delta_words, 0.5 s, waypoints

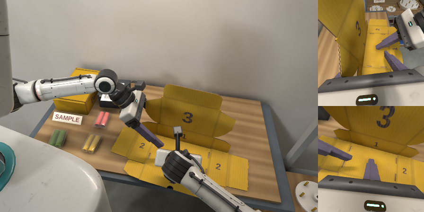R 95 683 442, 12 77 63, 98 -1 -17, 0. L 30 626 497, 66 74 -13, -11 -8 -99, 101. Base. Camera 1517, 3 71 71, 100 -4 0

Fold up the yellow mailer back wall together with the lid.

R left 2 down 11 near 2 tipnear 1 tipleft 1 L left 18 down 15 near 43 tipaway 7 cw 8 tipright 1 close 1 B500500500
